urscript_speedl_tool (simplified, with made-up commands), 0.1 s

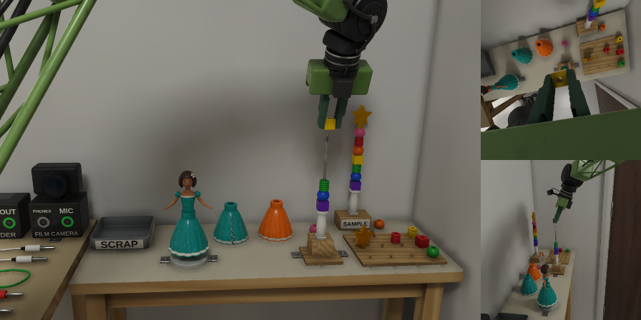R 181 185 900, -3 93 38, 100 0 8, 21. Base. Camera 465, 0 27 96, 100 -1 0

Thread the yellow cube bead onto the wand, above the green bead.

speedl(in_tool([-0.009, 0.000, 0.023, 0.00, 0.00, 0.00]), a=5)
rq_move(217)
set_base([0.000, 0.000, 0.00])
